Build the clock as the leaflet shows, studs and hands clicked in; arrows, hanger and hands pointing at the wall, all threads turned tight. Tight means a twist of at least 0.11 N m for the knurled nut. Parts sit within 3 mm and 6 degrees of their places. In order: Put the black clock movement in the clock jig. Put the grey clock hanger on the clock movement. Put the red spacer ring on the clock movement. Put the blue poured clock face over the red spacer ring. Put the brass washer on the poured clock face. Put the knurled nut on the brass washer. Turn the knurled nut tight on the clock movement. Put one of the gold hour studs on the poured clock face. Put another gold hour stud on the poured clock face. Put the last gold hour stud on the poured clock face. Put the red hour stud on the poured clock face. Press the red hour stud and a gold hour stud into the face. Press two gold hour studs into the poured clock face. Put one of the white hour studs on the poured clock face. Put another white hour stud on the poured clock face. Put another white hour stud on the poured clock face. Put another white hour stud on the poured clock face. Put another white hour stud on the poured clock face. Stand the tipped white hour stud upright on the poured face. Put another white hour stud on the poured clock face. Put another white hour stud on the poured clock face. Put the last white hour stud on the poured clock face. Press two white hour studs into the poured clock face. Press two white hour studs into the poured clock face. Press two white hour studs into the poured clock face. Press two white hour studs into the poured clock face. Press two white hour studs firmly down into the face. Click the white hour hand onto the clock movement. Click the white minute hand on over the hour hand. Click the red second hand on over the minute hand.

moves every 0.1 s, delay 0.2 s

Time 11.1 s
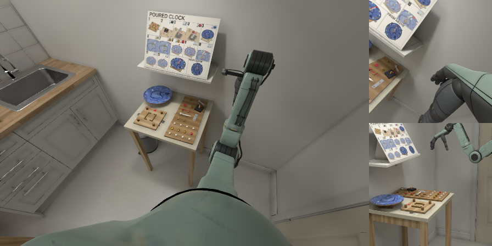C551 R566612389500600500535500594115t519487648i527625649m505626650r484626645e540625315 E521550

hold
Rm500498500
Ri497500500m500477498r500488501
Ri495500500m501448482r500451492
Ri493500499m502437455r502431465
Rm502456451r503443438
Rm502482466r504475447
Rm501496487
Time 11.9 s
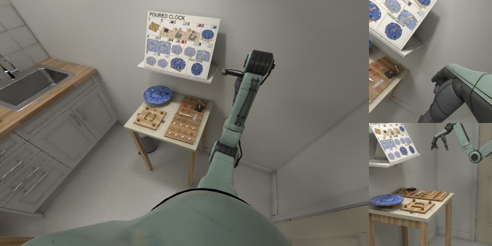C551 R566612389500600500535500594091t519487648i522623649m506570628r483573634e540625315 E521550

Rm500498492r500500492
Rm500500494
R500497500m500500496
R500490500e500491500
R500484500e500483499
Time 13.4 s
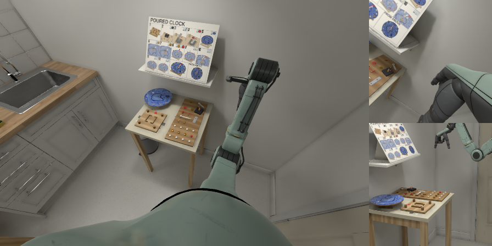C551 R572617383502600500535499594072t520491648i520612652m508553590r487548580e543630309 E521550

R531531454500502496500t500511500i500497499
R528530451500502496500t500510499i500493499
R525529449499502496500t500510494i500490495
R521527447499502496500t501511486i500490489
R517526445499503495500t501510483i501491485
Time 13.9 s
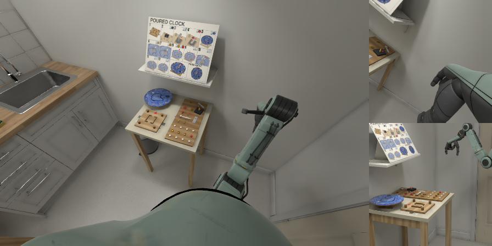C551 R591634359510600502538495592051t520508649i520605650m508553590r487548580e545646287 E521550

R514525444499503495500t501506488i502492486
R510524442499503495500t501505493i502491492
R506522441499503495500t501507497i501491497
R501520440499504495500t501510498
R496518440498504495500i501495500
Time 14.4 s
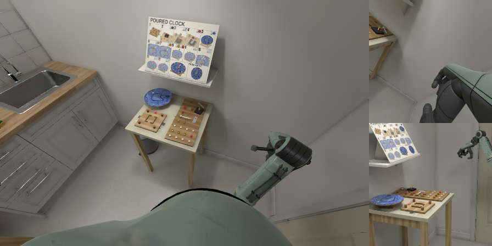C551 R601648329518598501542491590028t522523630i522588631m508553590r487548580e536657263 E521550

R492515443498504495500t500505500i500495500
R489511449498504495500t500500501
R491507463498503496500t500500501i500498500
R494504478t500501500
R498503491499501499500t500502499i500496499m500500499r500500499
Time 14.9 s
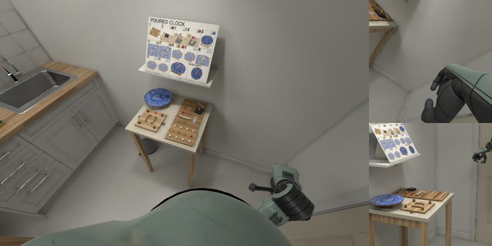C551 R599657297528596498547488587014t522533629i523579631m508552589r487548580e516664245 E521550

R500501498t500501500i500499500m500500501
Rt500501500m500500501
Ri500502500
Ri500501500r500500501
B499500504
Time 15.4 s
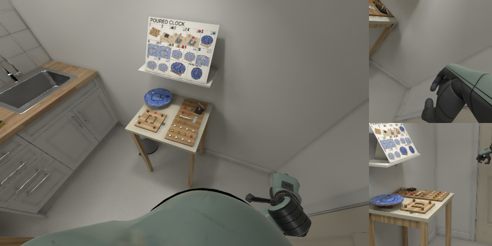C551 R598658291530595497548487587011t522534629i523577631m508552590r487548579e510664242 E521550

B498500511
B497500520
R499500500 B496500528
B495500535
B494500542
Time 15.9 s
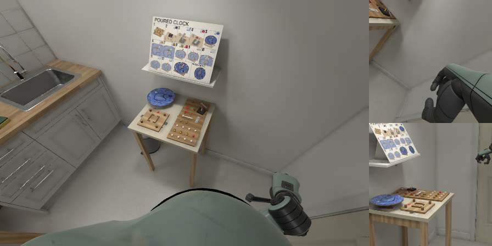C551 R598658291530595497548487587011t522535629i523578631m508552590r487548580e510664243 E521550

B493500548
B492500553
B491500557
R499500501 B490499561
B490499564
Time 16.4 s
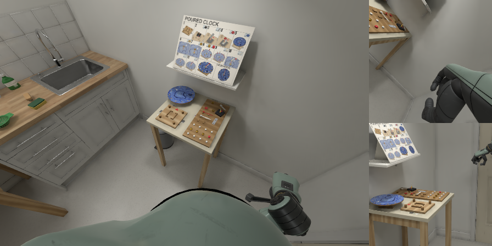C551 R598658291530595497548488587011t522535629i523578631m508552590r487548580e510664242 E521550

B490499566
B490499566
B489499566
B490499564
B490499562
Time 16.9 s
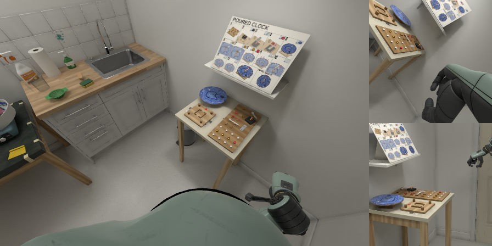C551 R598658291530595497548488587011t522535629i523578631m508552590r487548580e510664242 E521550

B491499559
B492500555
B493500549
R501500500 B493500544
B494500538
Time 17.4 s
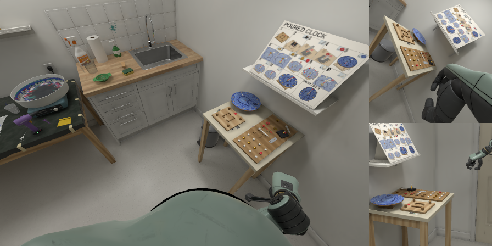C551 R598658291530595497548488587011t522535629i523578631m508552590r487548580e510664242 E521550

R500500499 B495500531
B496500523
B498500516
R501500499 B499500508
B503500506
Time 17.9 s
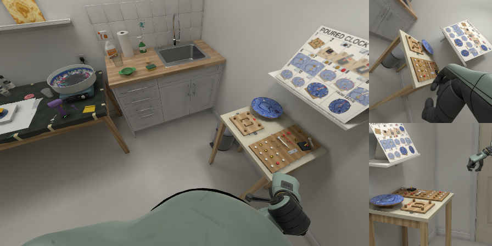C551 R598658291530595497548487587011t522535629i523578631m508552590r487548580e510664243 E521550

B511500513
B522500526
R500501504 B532501538
B539502548
B545502554
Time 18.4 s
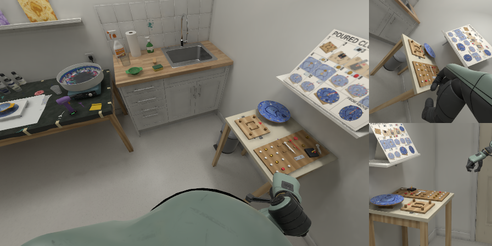C551 R598658291530595498548487587011t522535629i523578631m508552590r487548580e511664244 E521550

B548502556
B549503559
B548503558
B545502552
B539502545
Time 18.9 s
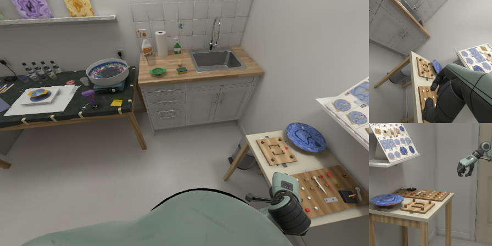C551 R598658291530595497548487587011t522535629i523578631m508552590r487548580e510664243 E521550

B531501537
B522501525
B511500514
R500499497 B503500503
B502500492
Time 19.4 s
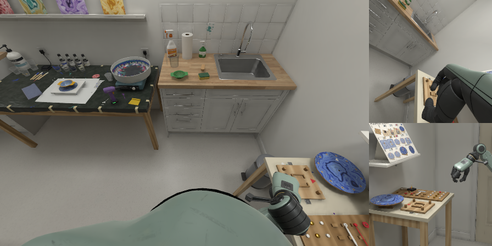C551 R598658291530595496549488587011t522535629i523578631m508552590r487548580e510664242 E521550

B505500482
B508500473
B511500465
B513500458
R501500499 B515500451
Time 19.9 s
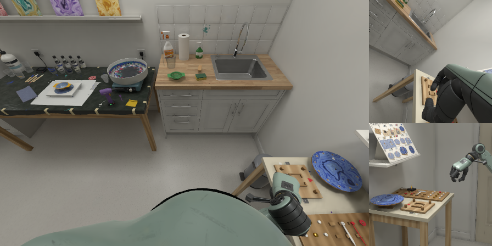C551 R598658291530595497548487587011t522535629i523578631m508552590r487548580e511664243 E521550

B517499445
B519499440
B519499438
R500500500 B520499437
B520499435
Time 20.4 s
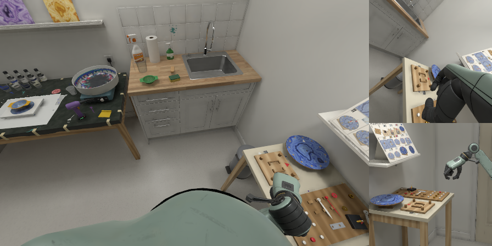C551 R598658291530595497548487587011t522535629i523578631m508552590r487548580e511664243 E521550

B520499435
B520499437
B519499440
B517499444
B516499449
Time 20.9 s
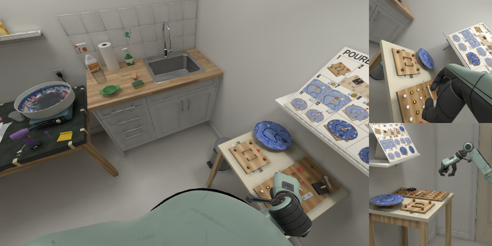C551 R598658290530595497548487587011t522535629i523578631m508552590r487548580e511664243 E521550

B514499456
B512500463
B509500471
R499500501 B506500479
B504500488
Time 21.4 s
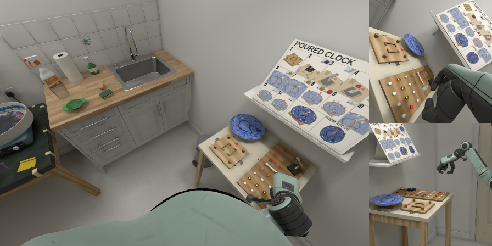C551 R598658290530595497548487587011t522535629i523578631m508552590r487548580e510664242 E521550

hold
hold
hold
B500500500 E495500
E474502
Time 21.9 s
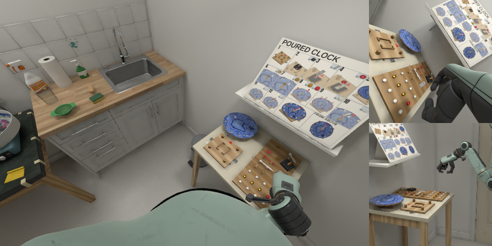C551 R598658291530595497548487587011t522535629i523578631m508552590r487548580e510664242 E521550

E442504
E410505
E390506
E388507
E405506
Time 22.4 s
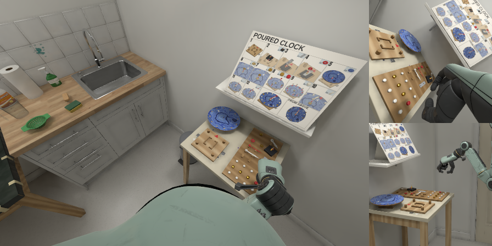C551 R584658309530595503530487594011t522535629i523578631m508552590r487548580e508664244 E510551

E437504
hold
hold
hold
hold
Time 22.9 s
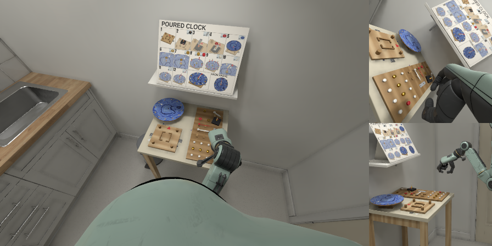C553 R541658337526595516485487598011t522535629i523578631m508552590r487548580e501663245 E484553

hold
hold
R502500511499502501500t500501500i500499500
R505500525499505502500
R509500541498508504500t500504498i500496498m500500498r500500498
R512500552497510505500t500501500i500498500m500500499r500500499
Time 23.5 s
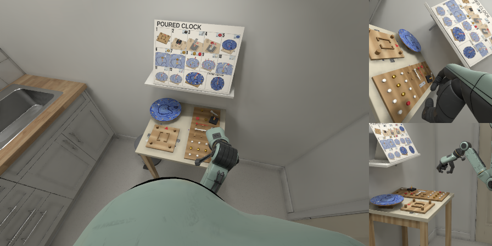C553 R540658339525596516485488598011t522535629i523578631m508552590r487548580e502663247 E483553

R514499559498511506500t500501500i500498500
R514499561499513506500t501505498i501494498m500500498r500500498
R514503561499514507500t500501500i500499500m500500501r500500501
R513510558499513507500t500503499i500497499m500500499r499500500
R511527547499511505500t499498501i499503501m500500502r500500502
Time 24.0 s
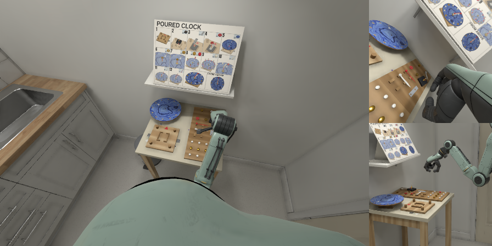C553 R545658366518598506506493600005t523538628i524574630m508552588r487549579e512658272 E483553

R508544534500509504500r500500501
R507553526501508503500
R507551525501508503500t500499501
R508536534501509504500
R510518542501510505500
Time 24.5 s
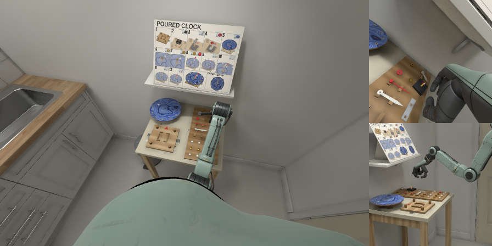C553 R550675390508600500526498597006t522538628i524575630m508552590r487548580e515652285 E483553

R509506536502508504500
R506502522502505502500
R502500509
R500499501501501500500
R500500499
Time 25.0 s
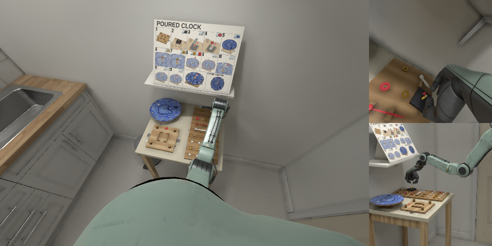C553 R553686407500600499540501592007t522538629i524575630m508552590r487548580e518644298 E483553

hold
hold
hold
R500507501
R500515502
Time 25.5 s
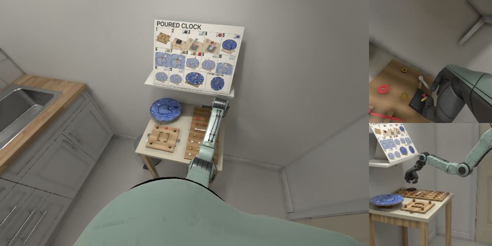C553 R554685408500600500541500591007t522538629i524575630m508552590r487548580e518644298 E483553

R499519502
R500518501
R500515500
R500511499
R500506499
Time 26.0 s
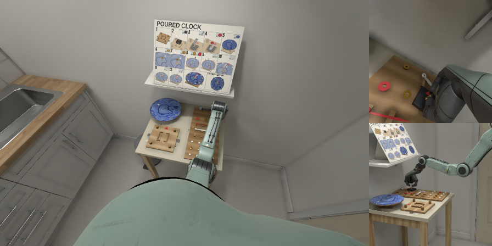C553 R554693409500600500541500591007t522538629i524575630m508552590r487548580e518644298 E483553

hold
hold
Rt500502500i500499501
Rt500505500i500496501
R499500500
Rt500499500i500495500
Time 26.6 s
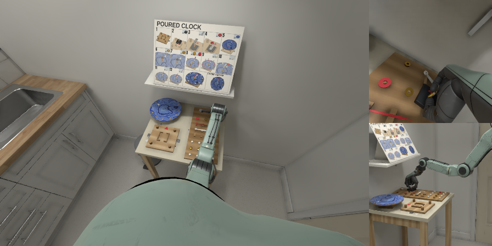C553 R554696409500600500541500591006t522538629i524575630m508552590r487548580e518645298 E483553

Ri501495500
Ri501495500
Ri500495500
Ri500495500
Rt500504499i500498499m500500499r500500499
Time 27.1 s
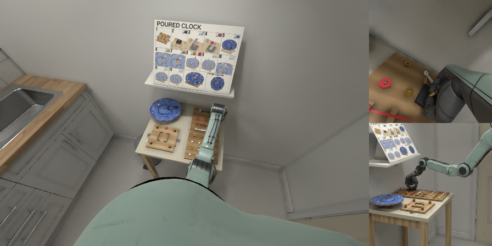C553 R554696409500600500541500591001t522539629i525567631m508552590r487548580e518645298 E483553

Rt501508497i501496497m500500497r500500497
Rt501510496i501494496m500500496r500500496
R500498500t501508497m500500496r500500496
R499495500m500500496r500500497
R491490496500499500500m500500496r500500497
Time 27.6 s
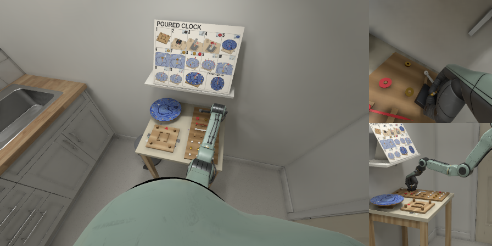C553 R553696409500600500541500591000t522542628i525564630m508552587r487549577e518645298 E483553

R479485492500498500500m500500496r500500497
R465483487500498500500m500500496r500501497
R455484483500497500500m500500496r500501497
R449490480499496500500
R446496479499496500500m500501497r500501497
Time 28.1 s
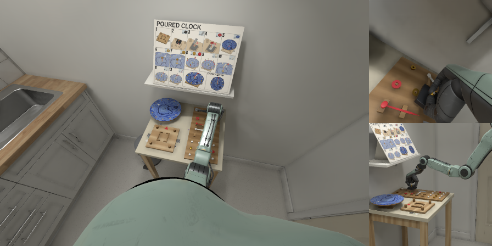C553 R545690405500600500539500592000t522543628i525564630m508552580r487549572e514648294 E483553

R445499479499496500500
R445500479499495500500
R445500479500495501500m500501499r500501499
R446501478500496501500
R445501478499496501500
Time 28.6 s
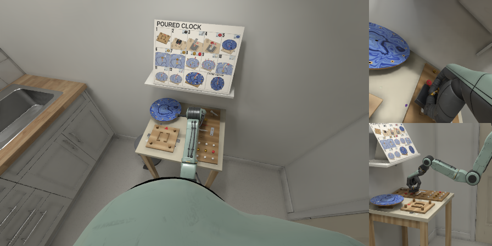C553 R516687393501600500531499595000t522543628i525564630m508553576r487550568e503655281 E483553

R445500479499496501500
R445501480499495501500
R447503479499495500500
R452506481500496500500
R458509484500497501500
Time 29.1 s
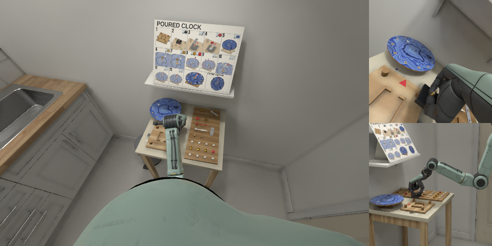C553 R486687381500600500524500597000t522543628i525564630m508554576r487551567e495659270 E483553

R470509489
R482506493499499501500
R492502497
hold
hold
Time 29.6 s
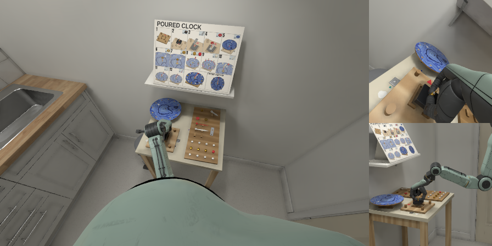C553 R467691373501600500519500598000t522543628i525564630m508554576r487551567e492660265 E483553

hold
hold
R502502502501499502500
R504503503502498505500
R503504501
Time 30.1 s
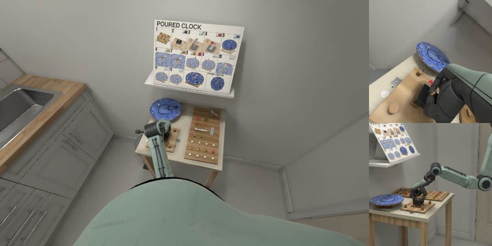C553 R466691373500600500519500598000t522543628i525564630m508554576r487551567e492660265 E483553

R502505500500500501500
hold
R502501500
R502500501500500498500
R501501502499500495500
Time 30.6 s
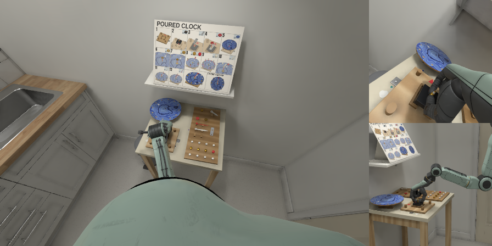C553 R468693374496600501517500598000t522543628i525564630m508554576r487551567e493661264 E483553

R500502501499500494500
R499504501501500493500
R499505500502500494500
R499505500503500496500
R499505500504500498500
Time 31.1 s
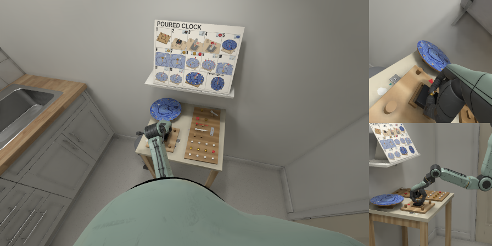C553 R468694374505600501517498599000t522542628i525564630m508554575r487551567e492661265 E483553

R499506499503500499500
hold
hold
R499502501501500502500
R498499501501499504500
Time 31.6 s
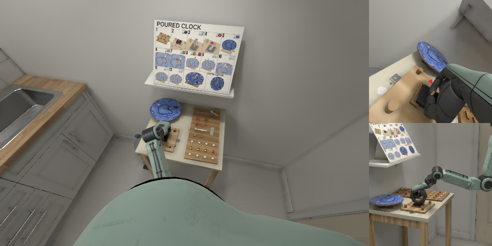C553 R468694374508599506517492598000t521543627i525564630m508554575r487551567e492661262 E483553

R498499501501495503500
R498500501501492501500
R499500501500494500500
R500500501500499500500
R500501501500509500500
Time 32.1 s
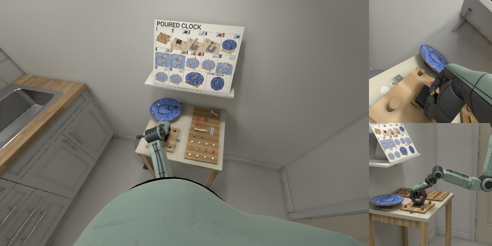C553 R466694374504600508510492599000t522543628i525564630m508554575r487551567e493661261 E483553

R500500500500517500500
R500500500500513500500
R500501500500504500500
R500502500500496500500
R501503500500492500500
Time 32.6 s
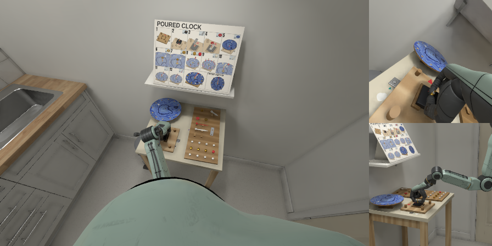C553 R467694374506600507525492596000t521543628i525564630m508554575r487551567e491661262 E483553

R502504500500493500500
R502505500
R502506500
R503506500
hold
